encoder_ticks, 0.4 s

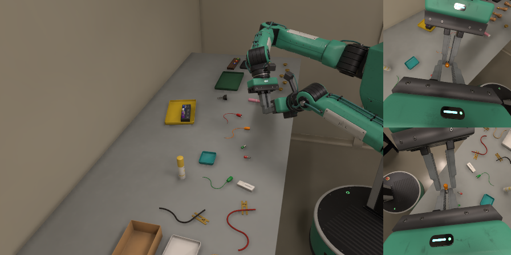R joints 119 77 -110 119 116 -60 134, 518 -292 189, 26 55 -79, 96 -18 20, 8. L joints 87 4 -79 90 93 -48 158, 520 -267 200, -2 -79 -61, -96 17 -20, 24. Torso joints 537. Camera 1309 458 832, -43 -71 -55, -83 55 -7
3405,2921,796,3402,3366,1369,3574,8,3042,2099,1145,3076,3110,1503,3842,24,537

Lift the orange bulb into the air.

3405,2921,796,3402,3366,1369,3574,0,3041,2098,1146,3073,3114,1499,3836,0,537
